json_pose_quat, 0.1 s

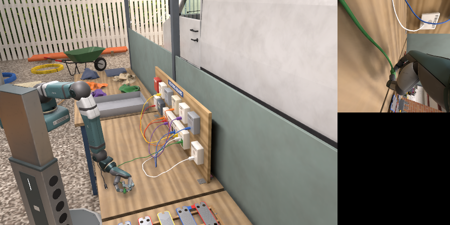R -25 -569 29, -57 -42 -71, 60 -80 0, 2, tips 18 34 106, 18 58 108, 7 44 66. Base. Camera -909 -1314 964, 81 43 -40, 45 -89 -4
{"arm": {"position": [-0.025, -0.569, 0.029], "rotation": [0.121, 0.876, 0.292, -0.363], "gripper": 0.002, "thumb": [0.018, 0.034, 0.106], "index": [0.018, 0.058, 0.108], "middle": [0.007, 0.044, 0.066]}, "base": [0.000, 0.000, 0.000]}

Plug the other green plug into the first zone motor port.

{"arm": {"position": [-0.023, -0.566, 0.045], "rotation": [0.120, 0.877, 0.291, -0.364], "gripper": 0.000, "thumb": [0.018, 0.038, 0.104], "index": [0.019, 0.052, 0.105], "middle": [0.007, 0.044, 0.063]}}
